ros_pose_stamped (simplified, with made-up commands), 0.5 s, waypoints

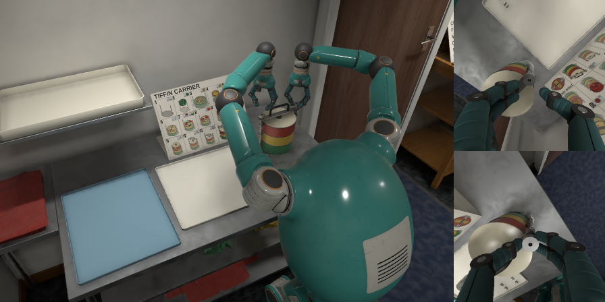R 518 -250 1010, -2 1 -100, -62 -78 0, 18, tips 0 -18 145, 12 16 146, -12 17 147. L 534 -80 1048, 0 -1 -100, 82 58 -1, 31, tips 0 25 145, 12 -24 146, -12 -24 147. Base. Camera -462 655 1844, 66 -37 -65, -50 -87 -1
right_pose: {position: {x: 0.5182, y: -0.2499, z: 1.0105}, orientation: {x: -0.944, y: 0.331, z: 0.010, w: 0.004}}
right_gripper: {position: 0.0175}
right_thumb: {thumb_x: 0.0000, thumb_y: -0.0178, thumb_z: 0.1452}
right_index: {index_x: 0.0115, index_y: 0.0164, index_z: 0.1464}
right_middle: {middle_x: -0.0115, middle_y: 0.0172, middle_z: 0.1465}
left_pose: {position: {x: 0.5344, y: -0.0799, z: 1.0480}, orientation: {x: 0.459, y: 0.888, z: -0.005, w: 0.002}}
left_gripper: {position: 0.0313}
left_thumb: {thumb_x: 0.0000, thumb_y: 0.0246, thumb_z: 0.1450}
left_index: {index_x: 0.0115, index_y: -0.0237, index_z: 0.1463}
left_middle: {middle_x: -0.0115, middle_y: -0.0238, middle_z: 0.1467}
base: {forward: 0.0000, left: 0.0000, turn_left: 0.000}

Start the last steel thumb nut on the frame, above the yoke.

right_pose: {position: {x: 0.5184, y: -0.2500, z: 1.0036}, orientation: {x: -0.943, y: 0.331, z: 0.010, w: 0.004}}
right_gripper: {position: 0.0026}
right_thumb: {thumb_x: 0.0000, thumb_y: -0.0119, thumb_z: 0.1433}
right_index: {index_x: 0.0115, index_y: 0.0130, index_z: 0.1454}
right_middle: {middle_x: -0.0115, middle_y: 0.0129, middle_z: 0.1450}
left_gripper: {position: 0.0314}
left_thumb: {thumb_x: 0.0000, thumb_y: 0.0244, thumb_z: 0.1449}
left_index: {index_x: 0.0115, index_y: -0.0233, index_z: 0.1461}
left_middle: {middle_x: -0.0115, middle_y: -0.0235, middle_z: 0.1466}
